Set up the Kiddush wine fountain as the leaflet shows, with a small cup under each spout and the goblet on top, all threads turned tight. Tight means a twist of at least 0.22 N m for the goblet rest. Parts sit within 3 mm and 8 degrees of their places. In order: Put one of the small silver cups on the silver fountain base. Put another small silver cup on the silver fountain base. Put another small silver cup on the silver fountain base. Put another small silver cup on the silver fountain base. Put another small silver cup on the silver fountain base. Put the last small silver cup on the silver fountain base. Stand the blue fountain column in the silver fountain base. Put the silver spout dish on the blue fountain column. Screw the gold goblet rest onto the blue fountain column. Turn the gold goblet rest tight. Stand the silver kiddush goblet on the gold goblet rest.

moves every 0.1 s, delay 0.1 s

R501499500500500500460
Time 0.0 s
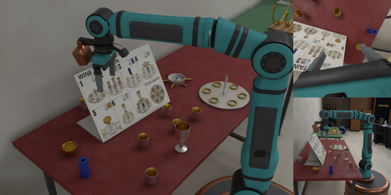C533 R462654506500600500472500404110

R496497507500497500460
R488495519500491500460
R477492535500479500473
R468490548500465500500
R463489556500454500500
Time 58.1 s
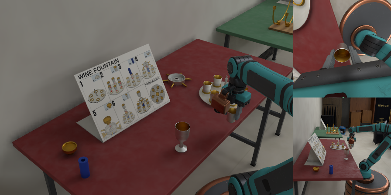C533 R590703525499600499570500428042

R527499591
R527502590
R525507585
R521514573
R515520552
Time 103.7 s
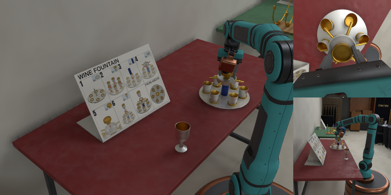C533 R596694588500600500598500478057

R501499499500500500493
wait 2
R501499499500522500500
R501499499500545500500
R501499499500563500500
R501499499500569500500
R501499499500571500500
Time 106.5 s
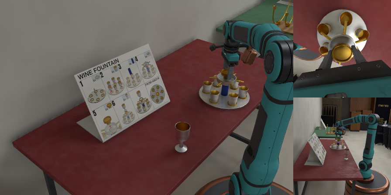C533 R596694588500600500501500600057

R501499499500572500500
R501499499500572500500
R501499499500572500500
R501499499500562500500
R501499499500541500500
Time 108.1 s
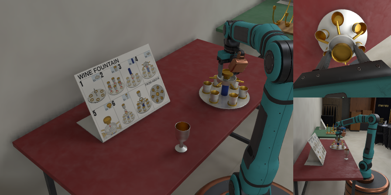C533 R596694588500600500595500531069

R501499499500441500500
R501499499501432500500
R500499499501429500500
R500499498501428500500
R500499498500428500500
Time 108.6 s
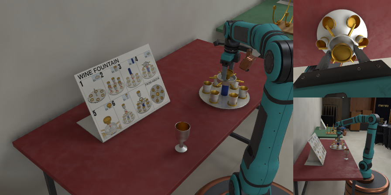C533 R596694588500600500541500591069

R501499499500428500500
R501498499500428500500
R501498499501428500500
R501498499501428500500
R500499499501428500500
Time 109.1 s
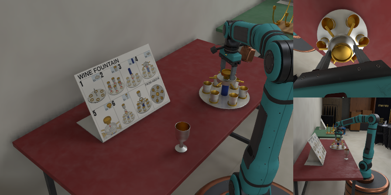C533 R596694588500600500445500583069

R500499499500428500500
R501499499500428500500
R501499499500428500500
R501499499500429500500
R501499499500429501500
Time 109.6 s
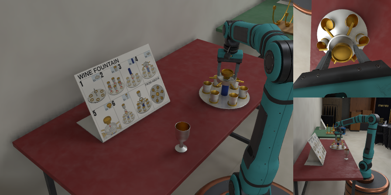C533 R596694588500600500400500508069

R501499499500428501500
R501499499500428501500
R500499499500428500500
R500499499500428500500
R500499499500428500500
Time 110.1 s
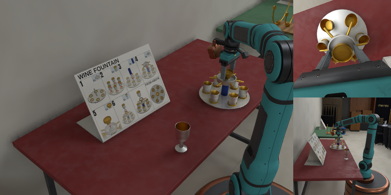C533 R596694588500600500448500414069

R501498499500428500500
R501498499500428500500
R501499499500428500500
R501499499500428500500
R501499499499428500500
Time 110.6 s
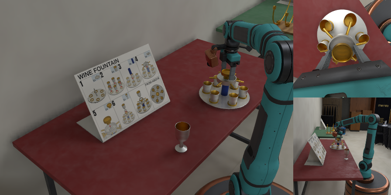C533 R596694588500600500545500411069

R501499499499428500500
R500499499500437500500
R500499499500457500500
R500499498500478500482
hold
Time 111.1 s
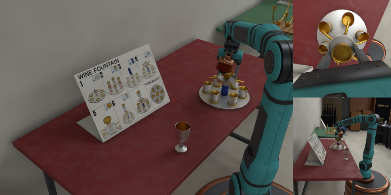C533 R596694588500600500597500474069

hold
R501499499
hold
R501499499500500500492
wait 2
R501499499500523500500
R501499499500545500500
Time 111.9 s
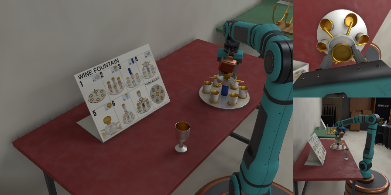C533 R596694588500600500596500473058

R501499499500563500500
R501499499500569500500
R501499499500571500500
R501499499500571500500
R501499499500572500500
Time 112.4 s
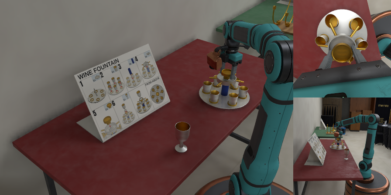C533 R596694588500600500537500407058

R501499499500572500500
R501499499500572500500
R501499499500572500500
R501499499500572500500
R501499499500572500500
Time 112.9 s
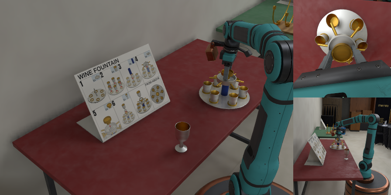C533 R596694588500600500441500419058

R501499499500572500500
R501499499500572500500
R501499499500572500500
R501499499500572500500
R501499499500572500500
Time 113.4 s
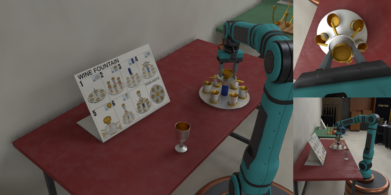C533 R596694588500600500400500507058

R501499499500572500500
R501499499500571500500
R501499499500571500500
R501499499500572500500
R501499499500572500500
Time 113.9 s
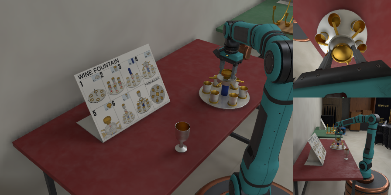C533 R596694588500600500452500588058

R501499499500572500500
R501499499500572500500
R501499499499572500500
R501499499499572500500
R501499499499572500500
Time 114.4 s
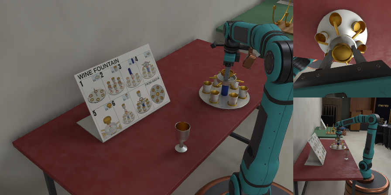C533 R596694588500600500549500587058

R501499499499572500500
R501499499499561500500
R501499499500540500500
R501499499500520500500
hold
